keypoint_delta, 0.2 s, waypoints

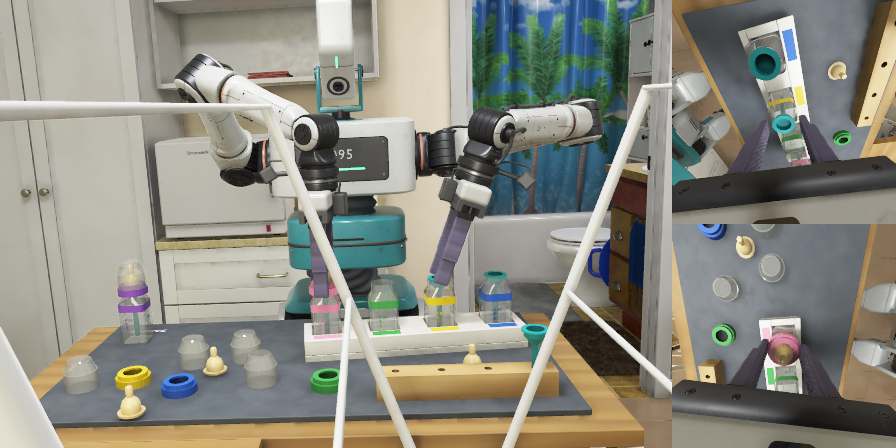R -34 299 1044, 0 100 0, 15 0 99, 52. L 166 290 1055, -34 94 2, -5 0 -100, 52. Base. Camera 1285, -1 18 98, 100 5 0

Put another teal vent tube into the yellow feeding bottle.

R500500500505500509495500491 L500486498501500500501500500 B500500500
